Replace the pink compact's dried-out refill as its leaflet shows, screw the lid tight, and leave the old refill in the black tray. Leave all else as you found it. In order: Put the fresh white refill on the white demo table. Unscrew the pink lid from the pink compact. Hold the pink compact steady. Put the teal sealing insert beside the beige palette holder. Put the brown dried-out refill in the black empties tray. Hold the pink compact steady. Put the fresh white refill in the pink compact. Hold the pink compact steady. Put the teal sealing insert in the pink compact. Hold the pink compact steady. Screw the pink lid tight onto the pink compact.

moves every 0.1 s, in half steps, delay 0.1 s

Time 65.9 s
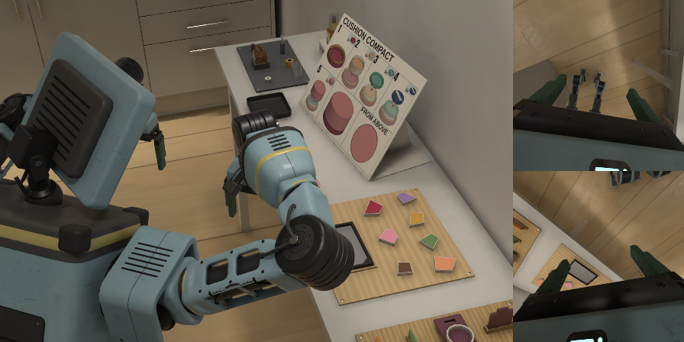C539 R492750520500600501407500536110e514703446 L422751571500600500594500465110e355729589

hold
B502501498
B506503494
B512506489
B519509483
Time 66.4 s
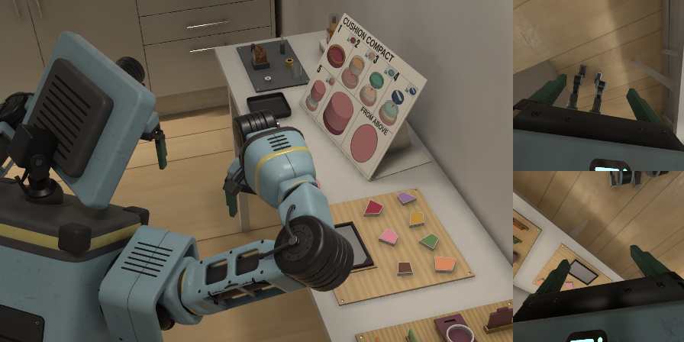C539 R492750520500600501407500537110e513703447 L423751572500600500593500464110e356729590

B525512477
B531514471
B536517466
B541519462
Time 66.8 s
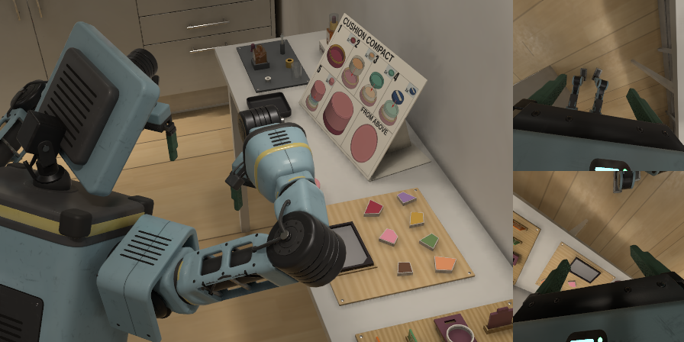C539 R494750525500600501410500544110e511703449 L430751582500600500590500457110e363729603

B547521457
B551523453
B555525449
B558526446
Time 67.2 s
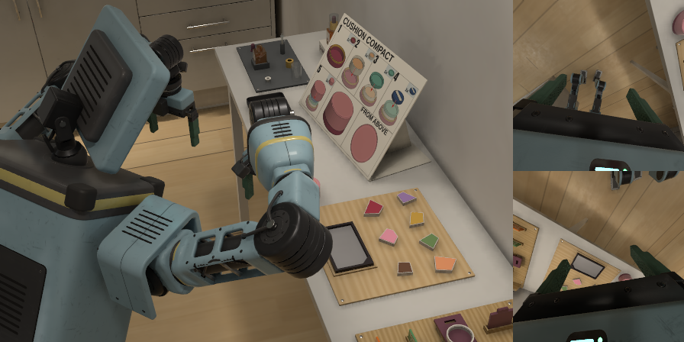C539 R499750532500600501417500555110e506703454 L443751597500600500584500445110e379729625

B560526444
B563527441
B566529439
B568530438
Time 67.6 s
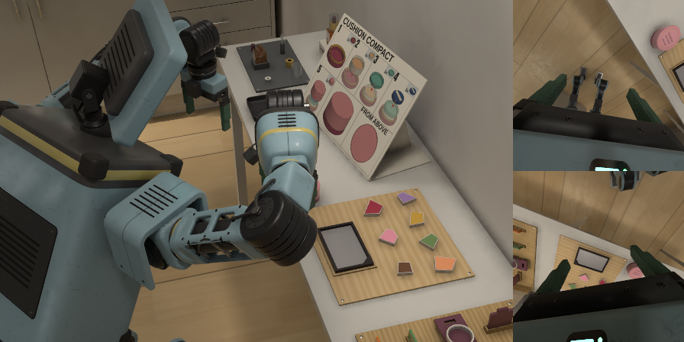C539 R507750539500600501427500569110e500703462 L463751613500600500573500432110e404729651

B568529438
B568529437
B566529438
B565528440
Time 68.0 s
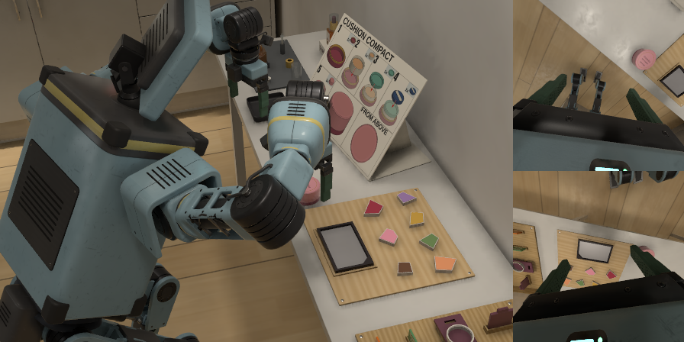C539 R518750546500600501442500581110e496703471 L488751627499600500559500419110e437729676

B563527442
B561527444
B558526446
B555525449
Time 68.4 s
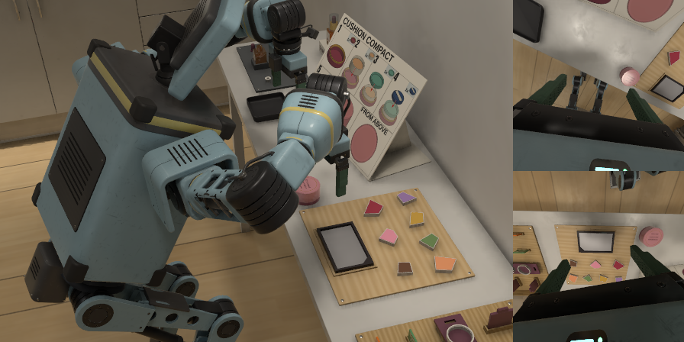C539 R528750551500600501456500590110e494703481 L512751635499600500544500410110e471729692

B550522453
B545520457
B541519461
B536517467
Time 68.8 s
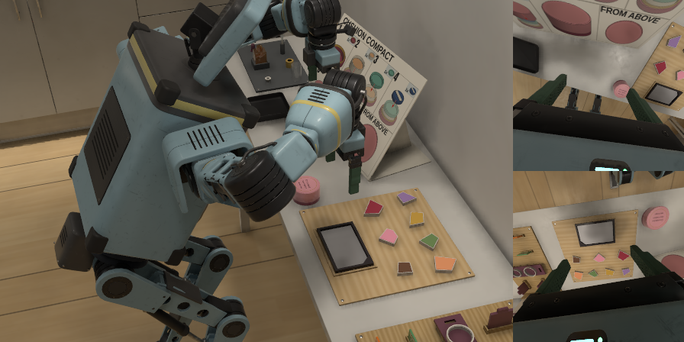C539 R536750553500600500469500595110e493703488 L533751639499600500531500405110e501729701

B530515472
B524512478
B518509483
B512505488
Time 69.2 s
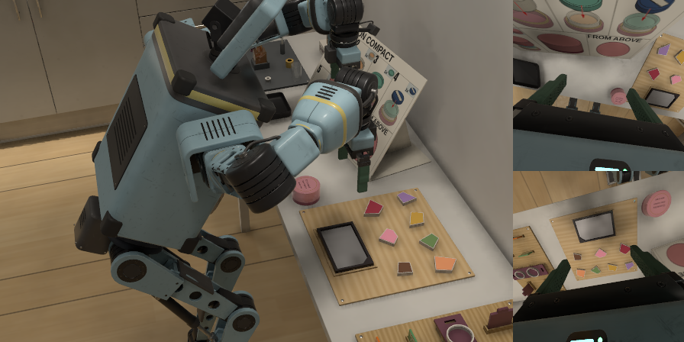C539 R542750554500600500477500597110e493703494 L545751640499600500524500403110e520729705

B506502494
hold
hold
hold
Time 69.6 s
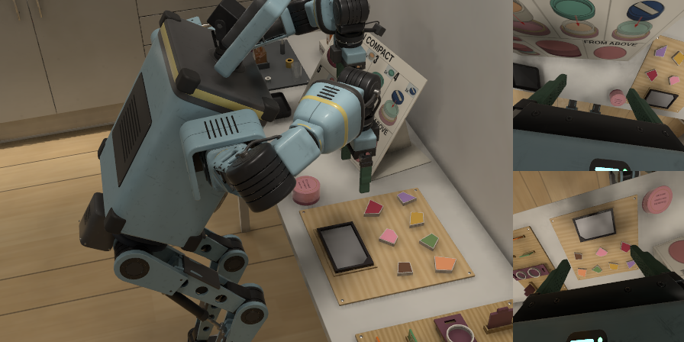C539 R543750554500600500478500598110e493703494 L547751639499600500522500402110e524729705

hold
hold
hold
hold
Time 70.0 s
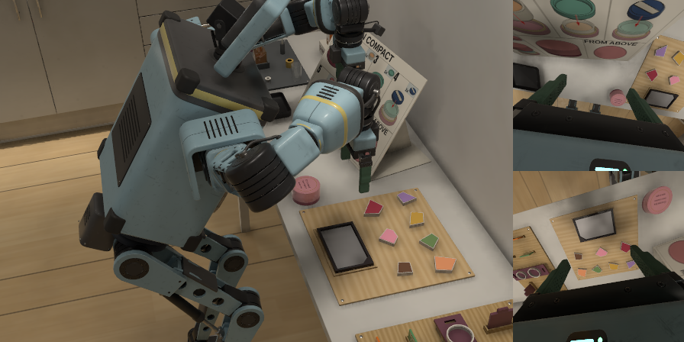C539 R542750554500600500478500598110e493703494 L547751640499600500522500402110e524729705

L490504523500500500468e490488528
L483508548e476474563
L473510576e458460592
L464512591e444458603
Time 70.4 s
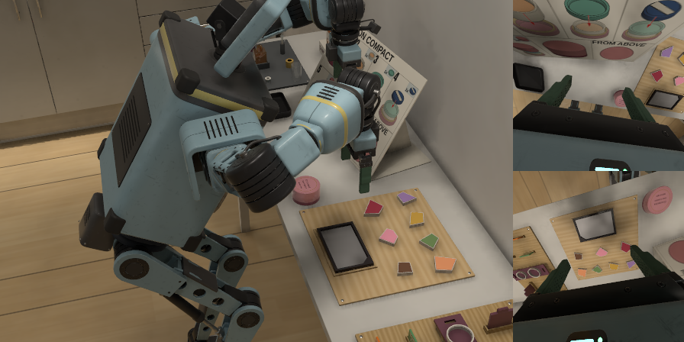C539 R543750554500600500478500598110e493703494 L544752646500600500522500402086e522727711

L460514596e432460605
L461514597e430476598
L460512599e432500592
L461514597e436520584
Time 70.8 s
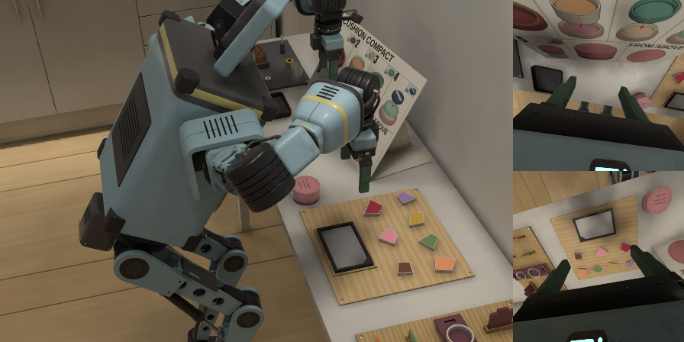C539 R542750554501600501478500598110e493703494 L536755667500600500522500402078e508719733

L462514600e432528579
L462512600e426528574
L465512600e421526568
L466512601
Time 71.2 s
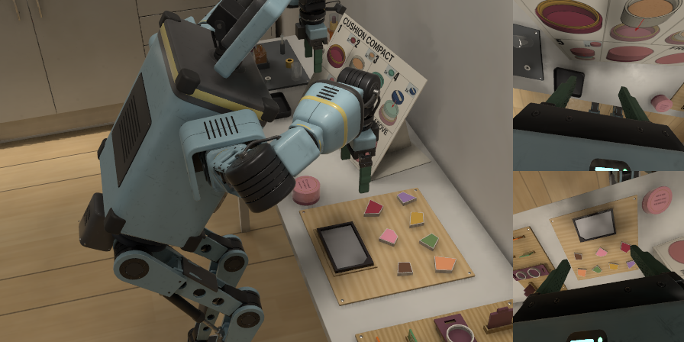C539 R542750554500600500478500598110e493703494 L527758688500600500522500402078e493724751

L469514600
L473516601
L478516602
L482516603
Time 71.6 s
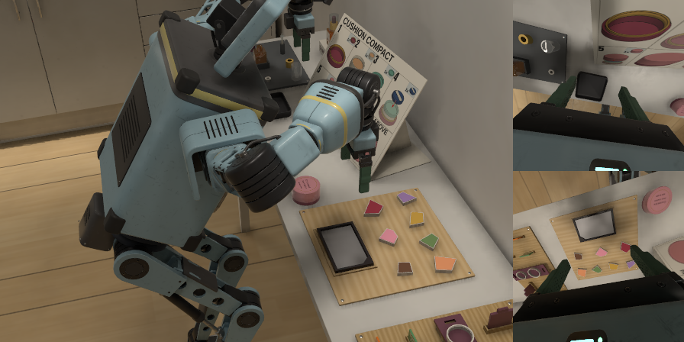C539 R542750554500600500478500598110e493703494 L520761710499600499522500402078e474731763

L492518603
L502522604
L523528597
L542532589501500498500e485512503
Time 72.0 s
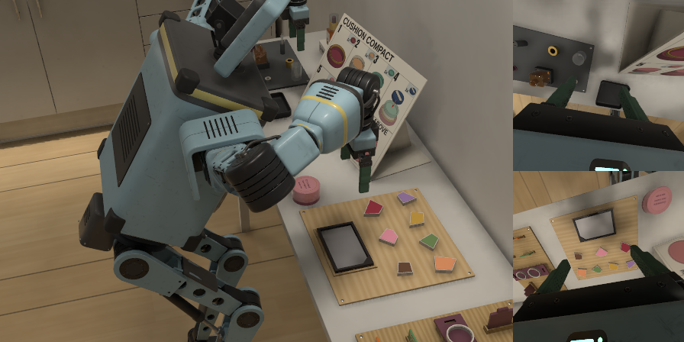C539 R542750554500600500478500598110e493703494 L519765732499600499522499402078e458738768

L564536571e514506498
L580536553e542502492
L592540535e564502487
L598542521e573502482
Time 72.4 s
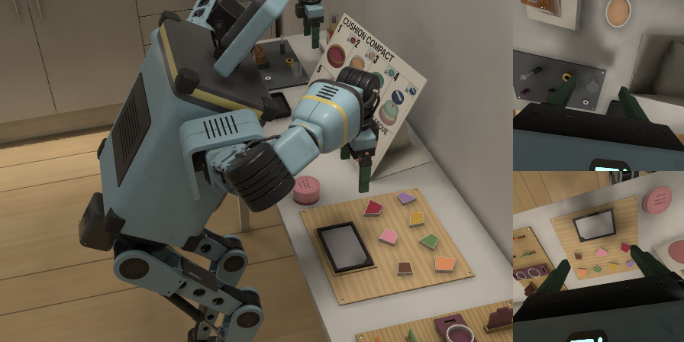C539 R542750554501600500478500598110e493703494 L533773746499600499522499402078e460740768

L599544510
L600548503
L594558500
L582562499
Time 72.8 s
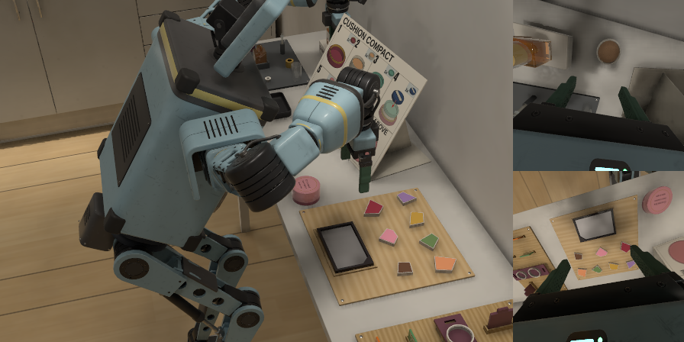C539 R542750554500600500478500598110e493703495 L553783749499600500522500402078e476741763

L557558499
L531546499
L514526498
L505508497
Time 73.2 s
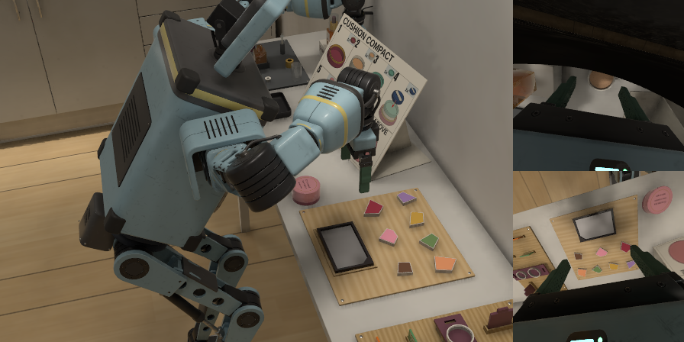C539 R543750554500600500478500598110e493703495 L563795750499600500522500402078e486746758

hold
hold
L502514497
L502526494
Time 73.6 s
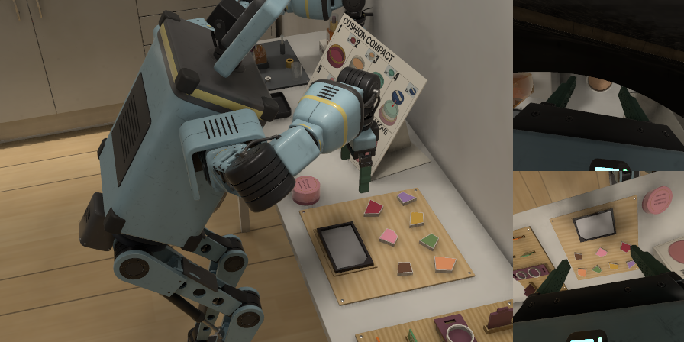C539 R542750554500600500478500598110e493703494 L563795750500600500522500402078e487746758

L502530494e500504500
L502524497
L500518500
L500514500
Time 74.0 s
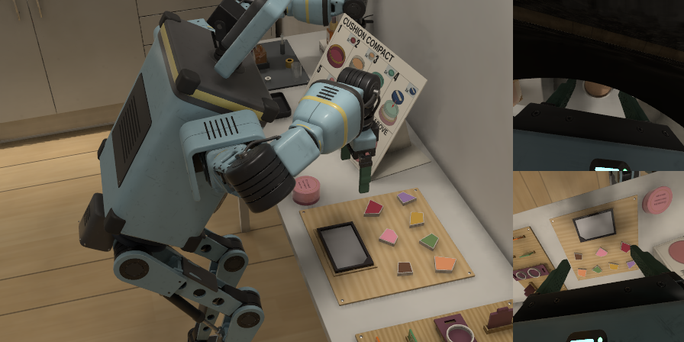C539 R542750554500600500478500598110e493704495 L564801749500600500522500402078e487747758

L500510500
hold
hold
L500498500500500500460
L500498500500500500460
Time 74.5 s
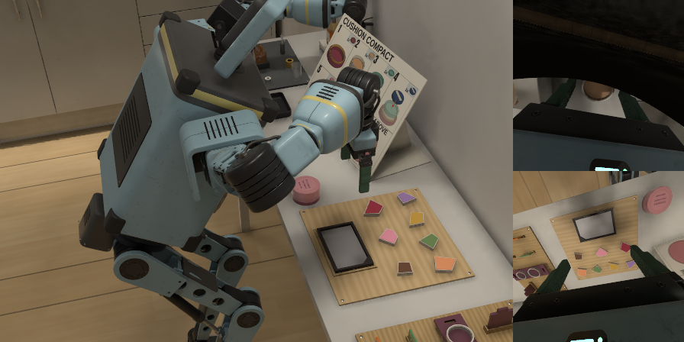C539 R542750554500600500478500598110e493703495 L563803749500600500522500402078e487748758

L500500500500500500460
L500500500500500500460
L500500500500500500490
L500500500500500500490
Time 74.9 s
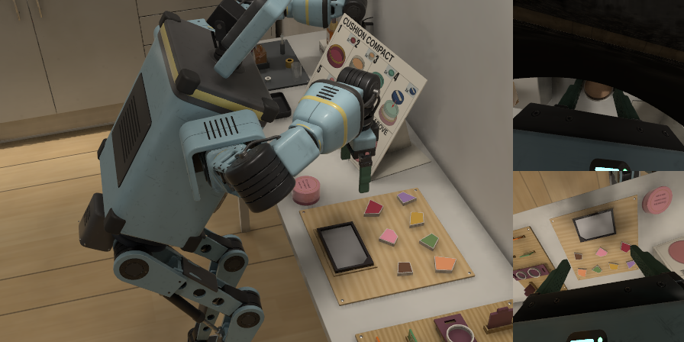C539 R542750554500600500478500598110e493703495 L563802749500600500522500402055e487748758

L500500500500500500490
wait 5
L500484500
L497462500
L481438498
L458426495
L437430493
